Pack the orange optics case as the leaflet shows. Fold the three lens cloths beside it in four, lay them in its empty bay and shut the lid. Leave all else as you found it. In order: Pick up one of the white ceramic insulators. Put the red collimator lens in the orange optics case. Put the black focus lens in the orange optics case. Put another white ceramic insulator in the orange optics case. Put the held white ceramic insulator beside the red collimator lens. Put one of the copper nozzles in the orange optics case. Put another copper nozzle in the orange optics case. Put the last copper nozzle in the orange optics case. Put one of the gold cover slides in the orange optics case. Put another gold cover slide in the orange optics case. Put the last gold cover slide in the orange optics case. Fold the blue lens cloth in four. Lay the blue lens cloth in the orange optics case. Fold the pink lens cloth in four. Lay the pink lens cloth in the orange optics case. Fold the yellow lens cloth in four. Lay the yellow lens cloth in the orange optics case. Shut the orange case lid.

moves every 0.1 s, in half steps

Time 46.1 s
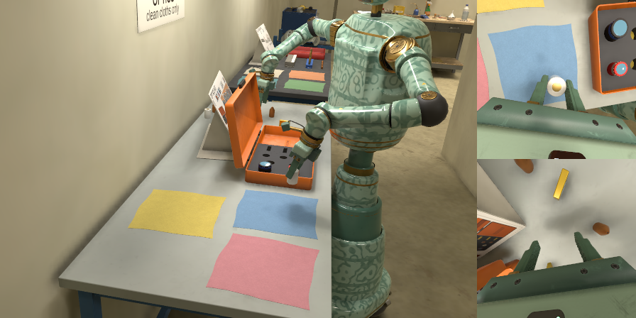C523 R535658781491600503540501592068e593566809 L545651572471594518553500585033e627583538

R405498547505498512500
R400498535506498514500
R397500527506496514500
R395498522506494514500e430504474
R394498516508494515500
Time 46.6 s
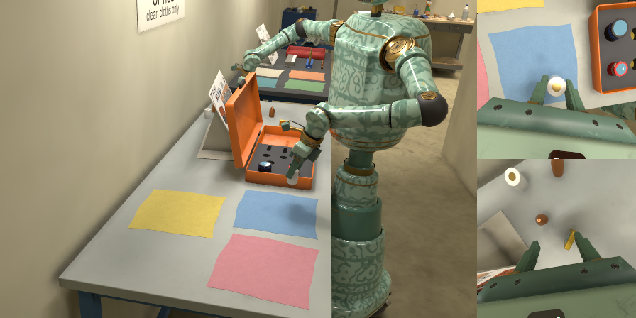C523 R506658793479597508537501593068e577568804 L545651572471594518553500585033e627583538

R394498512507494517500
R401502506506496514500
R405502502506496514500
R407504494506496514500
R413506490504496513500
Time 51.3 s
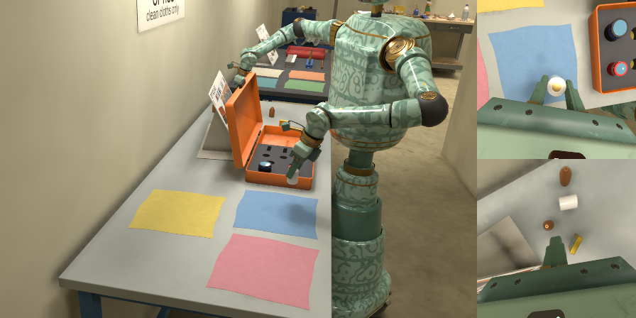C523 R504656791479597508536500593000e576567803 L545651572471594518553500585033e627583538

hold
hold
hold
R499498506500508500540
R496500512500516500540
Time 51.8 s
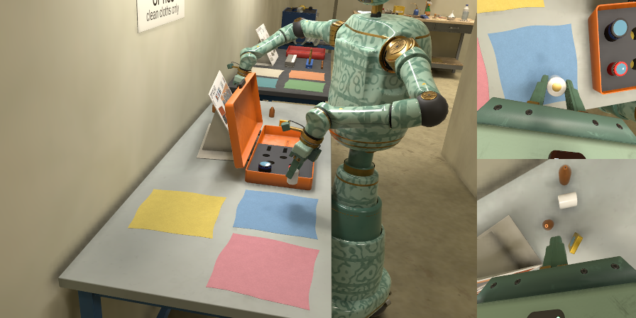C523 R503656792480598508539500592009e575567803 L545651572471594518553500585033e627583538

R493500519498524499540
R492500525498530499511
R492500525498534499500
R492500525499534497500
R491500527499534497500
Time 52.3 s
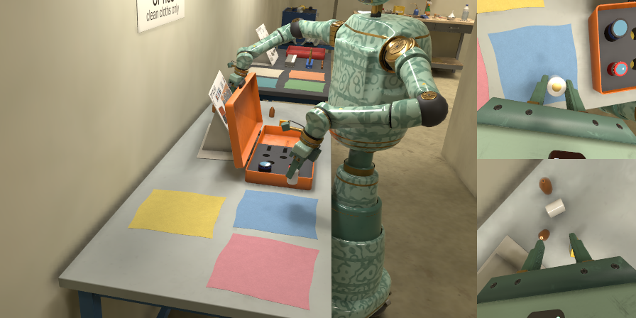C523 R501656798484598512563501578050e572568801 L545651572471594518553500585033e627583538

R489500526498534499500
R492500525498534499500
R491500522498534499500
R490500520497534501500
R492502516497534501500
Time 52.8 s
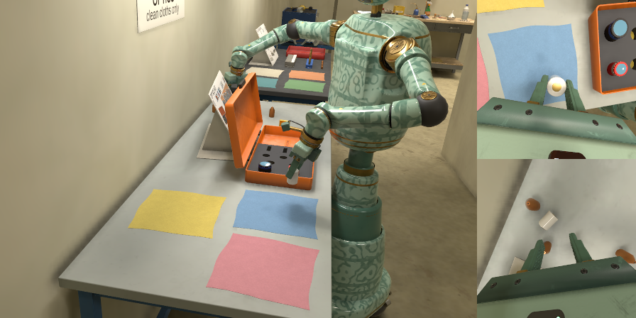C523 R498657804489598514584502554050e568569799 L545651572471594518553500585033e627583538

R492504516498532504500
R491504513498532504500
R490504511496534504500
R489504508496534504500
R491506509497534505500
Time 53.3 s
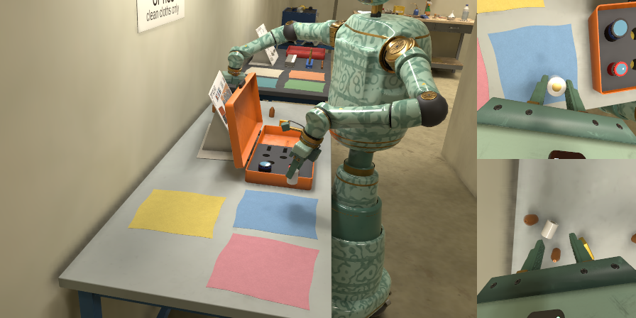C523 R496658808491599514597506524050e565571797 L545651572471594518553500585033e627583538

R490506506497532505500
R489508504496532507500
R489508504496534509500
R490508502496532509500
R490508502496532507500
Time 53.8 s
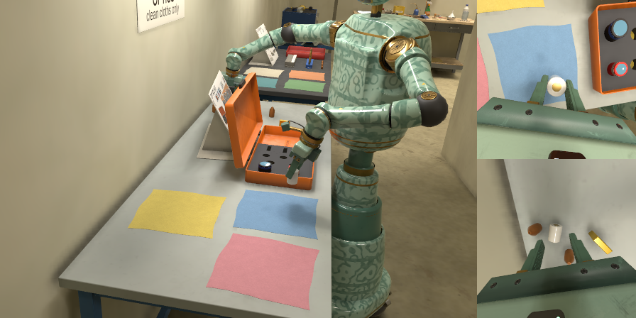C523 R493660809489598514599512493050e563573795 L545651572471594518553500585033e627583538

R490506502496532507500
R490506502496532507500
R493506501496526507500
R495504502497518505500
hold
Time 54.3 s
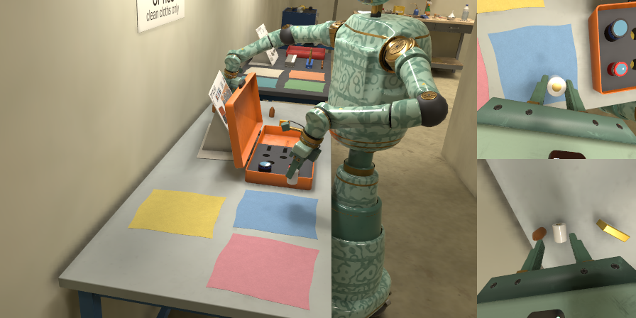C523 R490662809487598514593517467050e561575793 L545651572471594518553500585033e627583538

R500500500500502500500
hold
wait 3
R503500499
hold
hold
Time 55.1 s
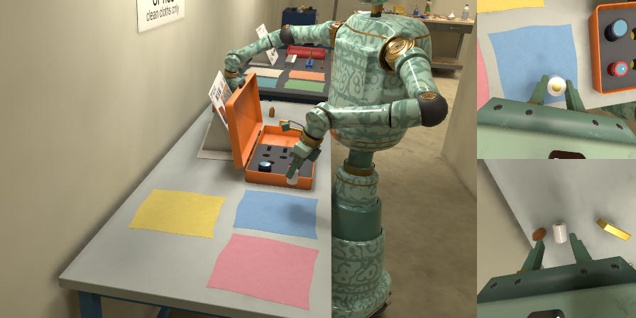C523 R491662809487598515592517466050e561575793 L545651572471594518553500585033e627583538

R500498500
hold
R501500498500502500494
R502508496500504500500
R501518494500506500500
R499528493500508500500
R499534493499508502500e485514486
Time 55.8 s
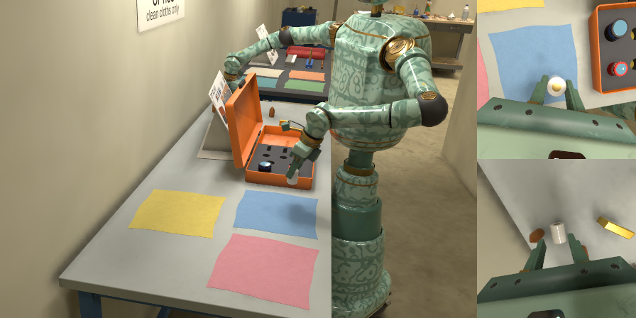C523 R490666808488598515591517462044e560577792 L545651572471594518553500585033e627583538

R499536497
R496534503500502500500
R496534504
R496532504
R498526504
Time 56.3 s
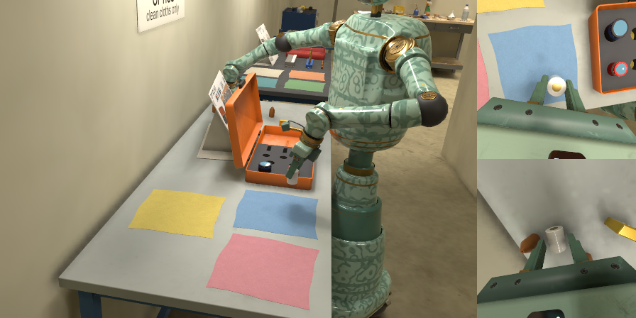C523 R489676808488598515590517460044e555583786 L545651572471594518553500585033e627583538

R500518504
R499508502
R500502500
hold
R502500501500500500460
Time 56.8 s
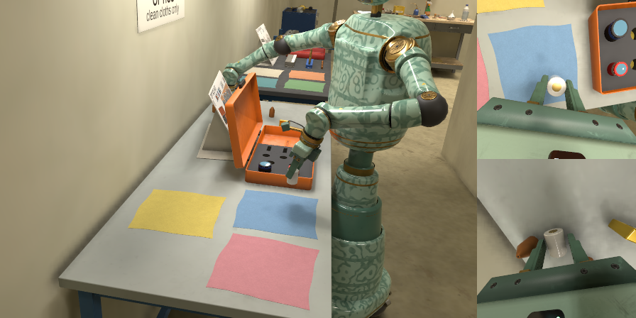C523 R489679809488598515590517460044e555585784 L545651572471594518553500585033e627583538

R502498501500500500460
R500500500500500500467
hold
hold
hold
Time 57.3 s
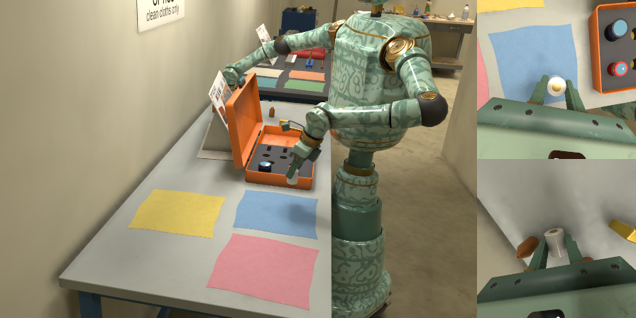C523 R489679809488598515590517460033e555586784 L545651572471594518553500585033e627583538

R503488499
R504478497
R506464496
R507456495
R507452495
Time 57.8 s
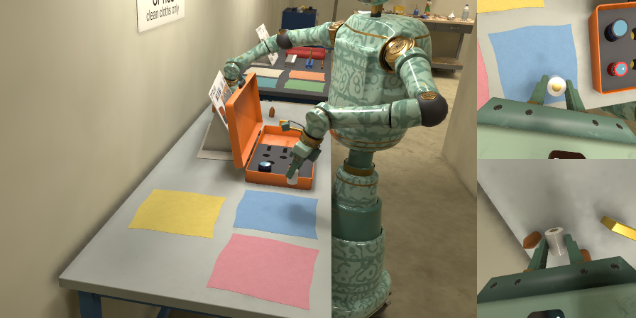C523 R490670808488598515590518460034e557580789 L545651572471594518553500585033e627583538

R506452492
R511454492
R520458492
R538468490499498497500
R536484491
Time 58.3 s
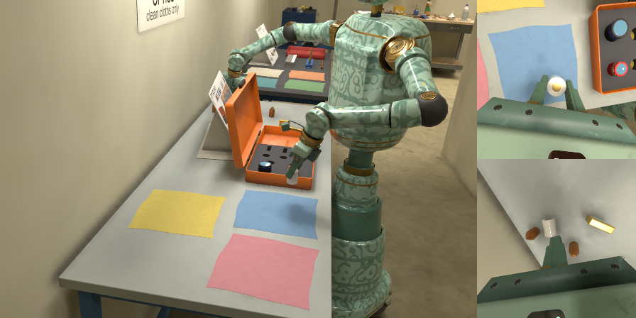C523 R496660805488598515590517460000e565571797 L545651572471594518553500585033e627583538

hold
R503502499
R500500500500500500540
R496500503500502500540
R492502507500504500529
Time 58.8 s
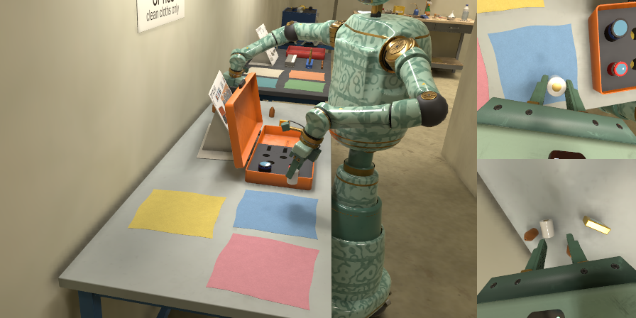C523 R497660805488598515590517460040e566571797 L545651572471594518553500585033e627583538

R484506510500508500500
R477508515500512500500
R479516516500510500500
R484524514501508503500
R487530512501506503500
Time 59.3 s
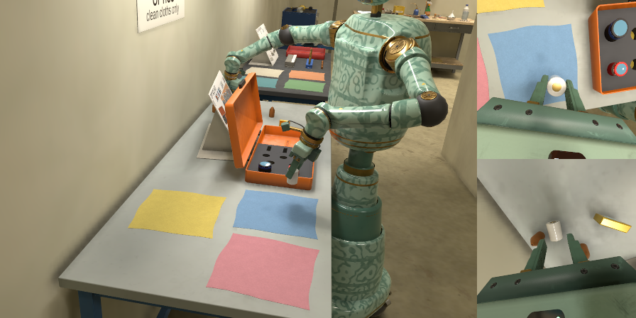C523 R492664809490598516586517453041e560575793 L545651572471594518553500585033e627583538

R493536510
R496538507
R497536505
R497534505
R497532505
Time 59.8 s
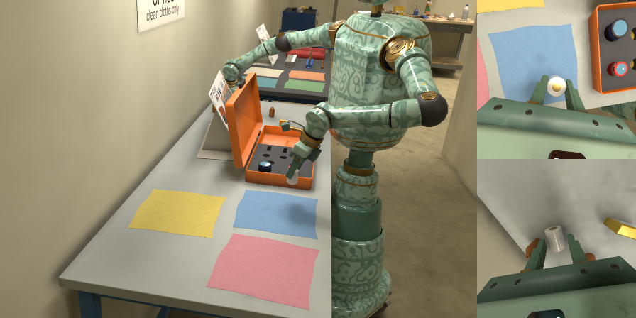C523 R490675811489598516586517452041e556582787 L545651572471594518553500585033e627583538

R497528505
R498522504
R499512502
R500504500
hold
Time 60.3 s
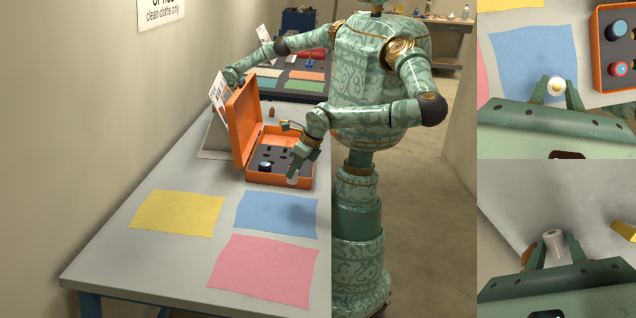C523 R490679811489598516586517452041e554587783 L545651572471594518553500585033e627583538

R500498500500500500460
hold
hold
hold
R502500501
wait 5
R500494500
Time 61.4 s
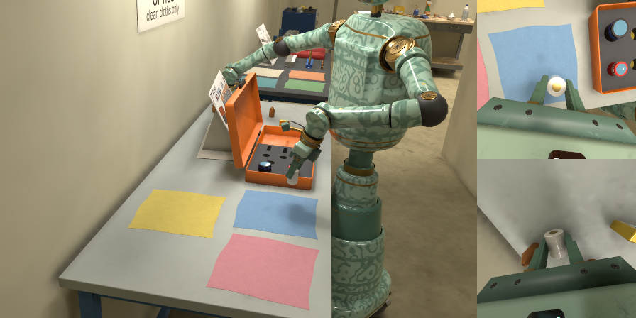C523 R490679811489598516586517452033e554587783 L545651572471594518553500585033e627583538

R500490500
R501488498
R504488497
hold
R500496500
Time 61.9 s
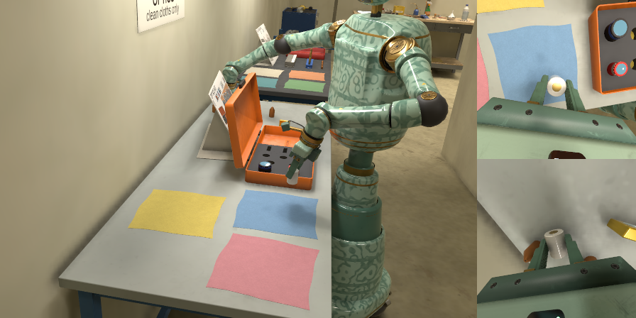C523 R490677811489598516586517452033e555585785 L545651572471594518553500585033e627583538

hold
hold
R502498501
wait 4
R510498507
R521496515500498500500
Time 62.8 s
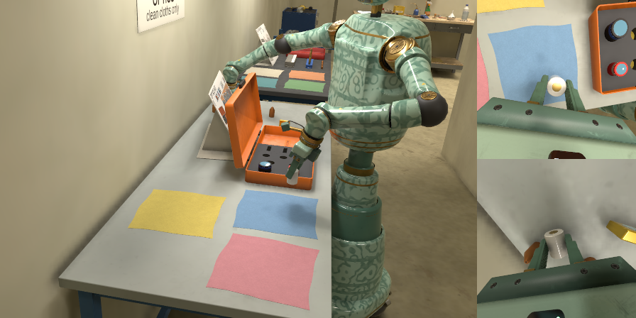C523 R491676812489598516586517452033e555584786 L545651572471594518553500585033e627583538

R537496525498496499500
R546496529
R550496529499498497500
R553496529499496497500
R558496527499496497500
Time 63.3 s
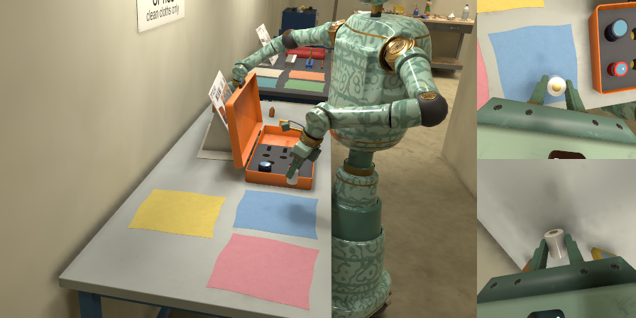C523 R504676820490598515588516455033e565580795 L545651572471594518553500585033e627583538

R566498524497496496500
R572498521
R576498518497498496500
R577498516498496495500
R575498515498496495500
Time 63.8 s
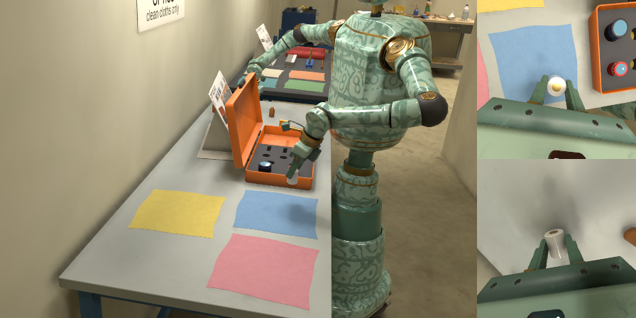C523 R522675825493599514589513457033e578574804 L545651572471594518553500585033e627583538

R575498511497496496500
R577500507496496496500
R579500504496496494500
R580500497
R578498492498496495500
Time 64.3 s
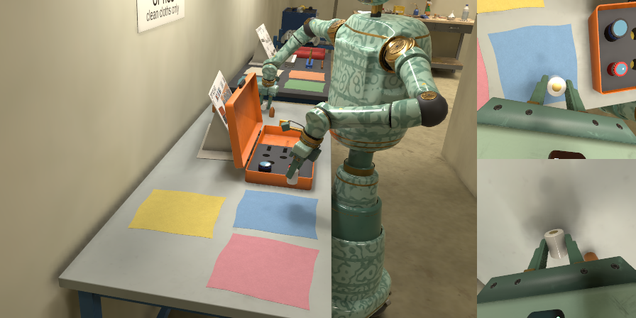C523 R545675826496599511591508460033e591567808 L545651572471594518553500585033e627583538

R578498487496496494500
R575500484496496494500e543478508
R575500479496496494500
R572500471498496495500
R571500466498496495500
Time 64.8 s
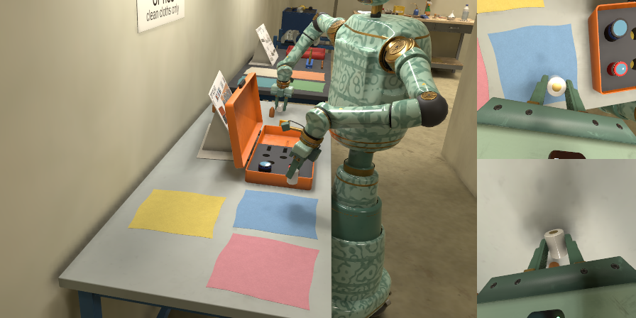C523 R565675820501600509593502464033e602560810 L545651572471594518553500585033e627583538

R561500459497494496500
R550500453499494497500
R542500447499496497500
R536500442499496497500e513498500
R530500439e515502501
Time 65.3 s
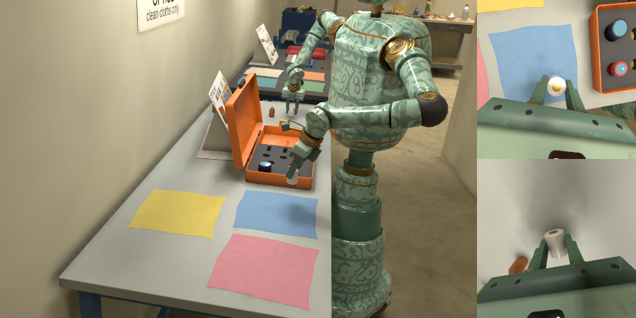C523 R576675808503600509595500468033e607557810 L545651572471594518553500585033e627583538

R525500441500496500500
R520500452
R513500464
R509500482
R504500493
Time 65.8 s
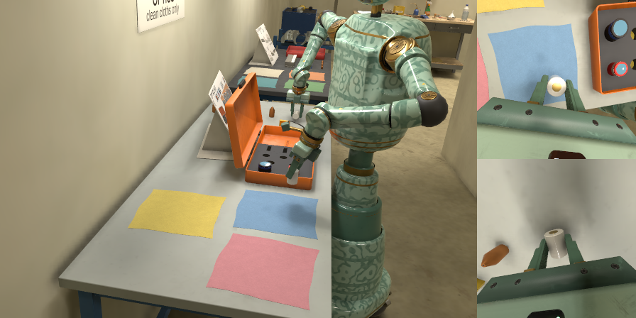C523 R581676796503600509595500470033e608557810 L545651572471594518553500585033e627583538

hold
hold
R500506500500498500500
R502514501
R502516501
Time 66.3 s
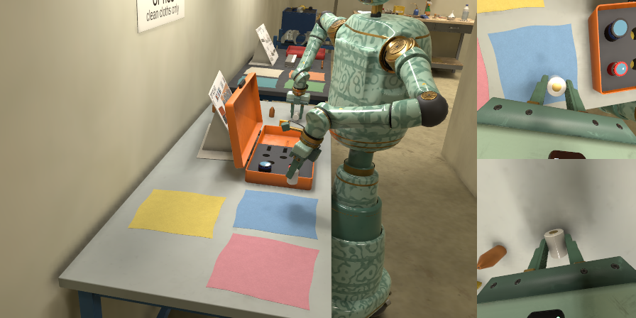C523 R581678796503600509596500471033e606558810 L545651572471594518553500585033e627583538

R500512500
R500506500
R500504500500500500510
hold
R499502502
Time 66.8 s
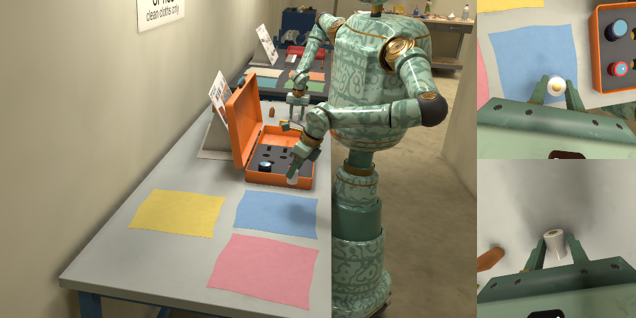C523 R581679796503600508596500470043e605560810 L545651572471594518553500585033e627583538

Re489496499
Re479490498
hold
R501502498e477492497
Re477492497
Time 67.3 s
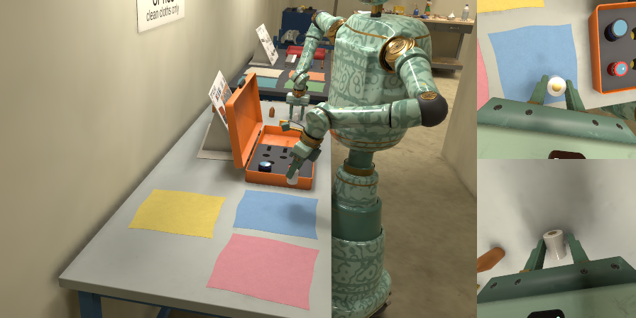C523 R581679796503600509596500471043e601558810 L545651572471594518553500585033e627583538

Re481496497
Re481492497
Re481492497
R503500499500502500500e479492496
Re479492496
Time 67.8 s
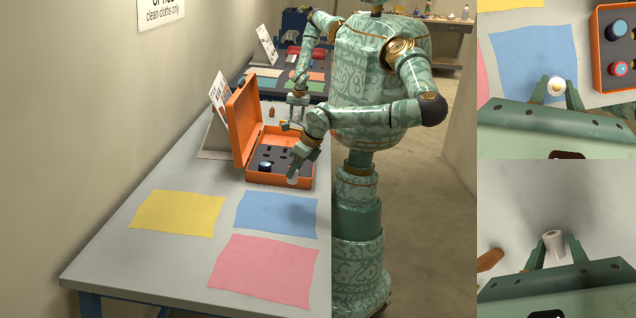C523 R581679796503600509595500470043e595556809 L545651572471594518553500585033e627583538

hold
R500500500497500501500e484494496
R502500501485500504500
R501498503471500508500
R498496504468500511500
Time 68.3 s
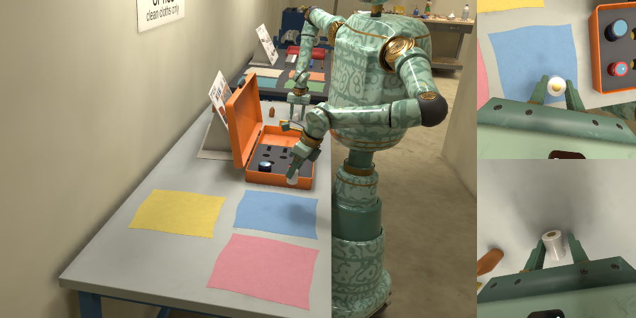C523 R581679796499600495595499470043e592554808 L545651572471594518553500585033e627583538

R501496503467500513500
R499498502467500513500e461500489
R497498501468500511500
R501496498466500510500
R503498499465500512500
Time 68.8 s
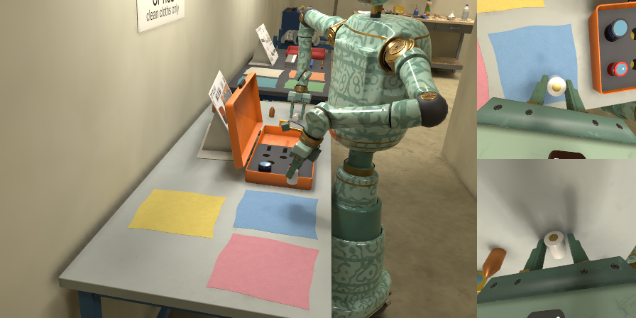C523 R581678796489593465595500470043e585555806 L545651572471594518553500585033e627583538

R503498499467500513500
R501498498468500511500
R499498497468500511500
R501498498466500510500
R503500499466500510500
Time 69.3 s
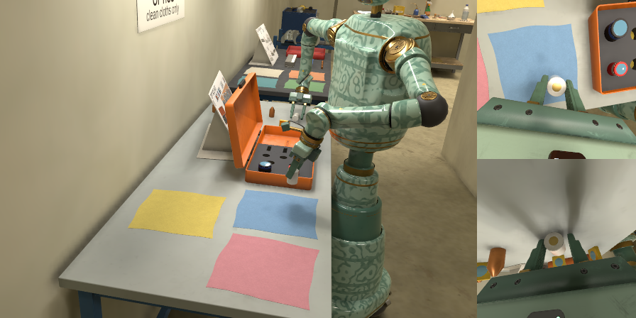C523 R581678796481576438595499470043e590566808 L545651572471594518553500585033e627583538

R500500500467498513500
R498498499467500513500
R501498498470500510500
R503500499481500506500
R501500498
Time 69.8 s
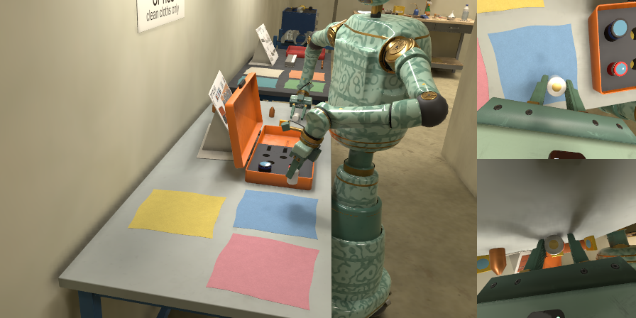C523 R581678796476557422595500470043e598581808 L545651572471594518553500585033e627583538

hold
hold
hold
hold
R497498501
R495496502500500500460
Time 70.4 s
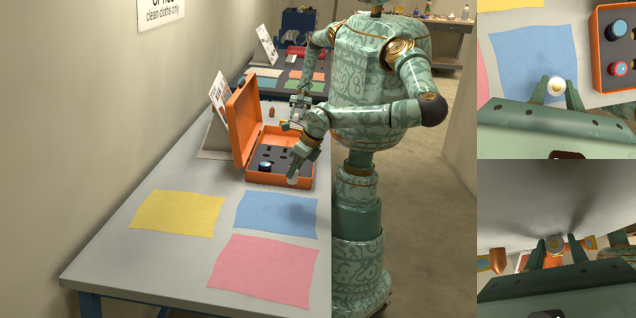C523 R581678796475557422595500470039e598582808 L545651572471594518553500585033e627583538

R497498501500500500460
R499500502500500500490
R500500500500500500490
R500498500500500500490
hold
hold
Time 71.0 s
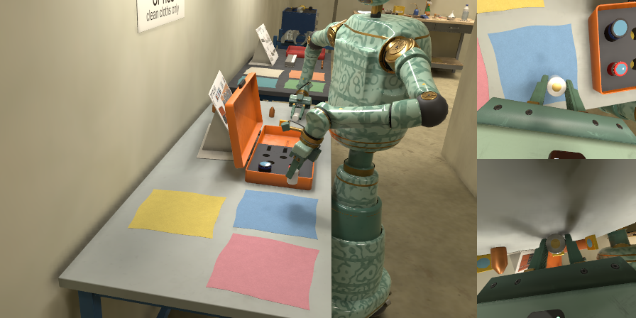C523 R580678796476557422595500470033e598581808 L545651572471594518553500585033e627583538

hold
R500494500
R500488500
R502482501
R503476499503500499500
R503476499510500498500
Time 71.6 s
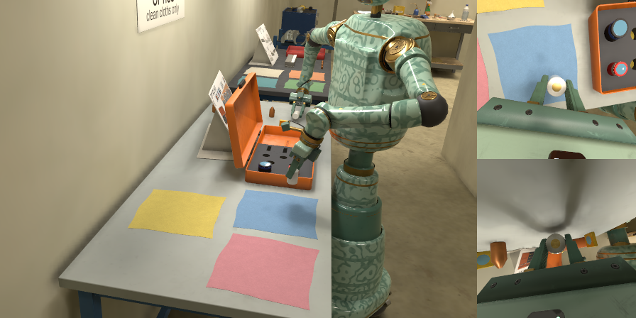C523 R580674796476558422595500470033e596577808 L545651572471594518553500585033e627583538

R500478500516500495500
R502482501522500491500
R500484500527500491500
R503486499529500492500
R504486500527500491500
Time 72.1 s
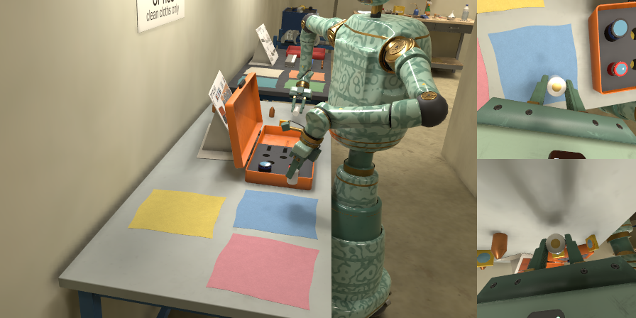C523 R580670796479573435595500470033e587560807 L545651572471594518553500585033e627583538

R503486499527498491500
R500488500529498492500
R500488500529500492500e467456481
R502486501527500491500e470458480
R500488500527500491500e479460483
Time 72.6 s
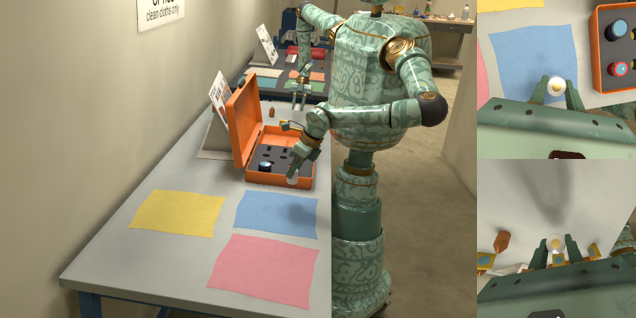C523 R581666796487590459596501470033e579547803 L545651572471594518553500585033e627583538

R500488500527498491500e489462486
R500488500529498492500e501462489
R499488502529498492500e514466494
R498488499524498492500
R500490500519500494500
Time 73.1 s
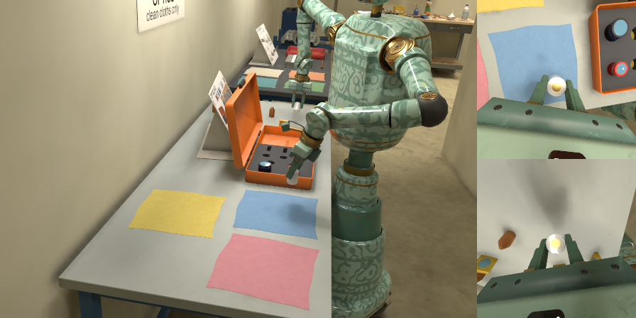C523 R580663796494599484596501472033e581537801 L545651572471594518553500585033e627583538

R500492500519500494500
R502492496520498492500e594502527
R500490496524496492500e567510518
R496490500523498494500e538510510
R493492501518500496500e520508505
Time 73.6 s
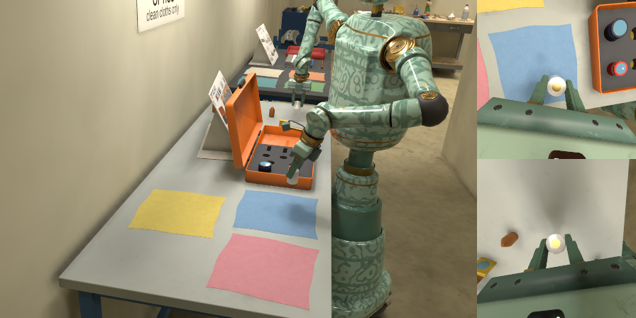C523 R581661796500600502597500474033e599538806 L545651572471594518553500585033e627583538

R497494501510500498500e510504503
hold
hold
hold
R489498495500494500500
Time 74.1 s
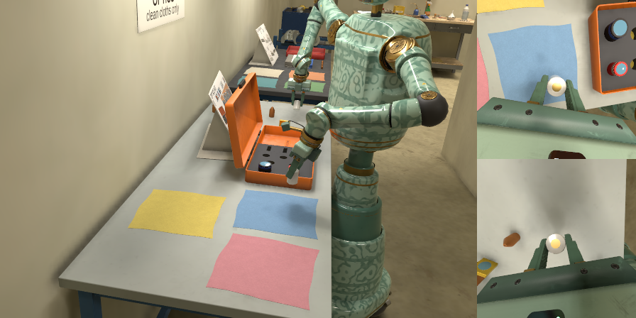C523 R580660796502600508596501474033e600538806 L545651572471594518553500585033e627583538

R479496489498484499500
R466496483496476498500
R456496480496470498500
R451496478497466501500
R451494478497466501500
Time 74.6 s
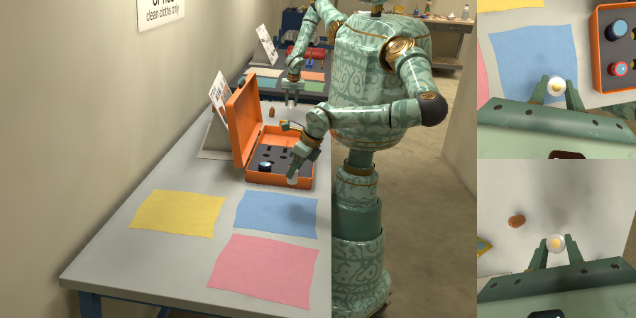C523 R572660792501600506600499494033e595540806 L545651572471594518553500585033e627583538

R451494478496466500500
R453494477496466500500
R455494473496468500500
R458494472497468501500
R464496469497466501500
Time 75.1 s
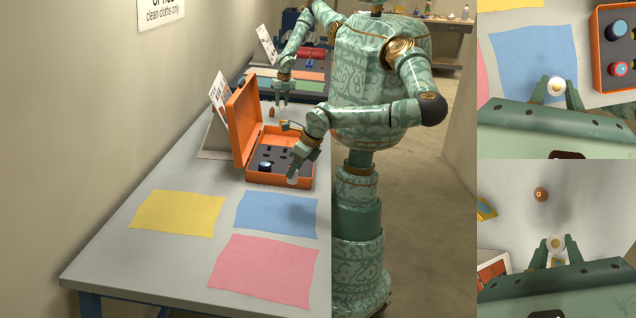C523 R558659785500600503596499528033e591544806 L545651572471594518553500585033e627583538

R468496466497466501500
R471496463498466499500
R478496460498466499500
R482498455497466501500
R487498453498466499500
